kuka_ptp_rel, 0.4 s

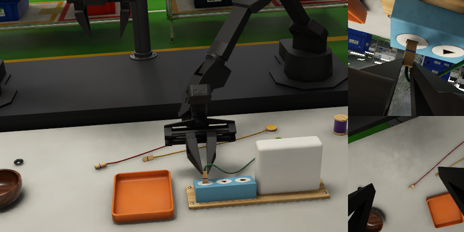R joints 59 24 54 2 105 64, 286 -72 272, -6 -2 -100, 7 100 -3, 66. L joints 49 42 91 -105 47 133, 554 117 65, 94 -1 -33, 1 100 -1, 8. Camera 1453 32 631, -90 3 -44, 6 100 -5

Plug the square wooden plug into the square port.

L: PTP_REL {A1 -0.10, A2 0.84, A3 -0.18, A4 -1.20, A5 0.21, A6 0.67}
L: GRIP(4.3)
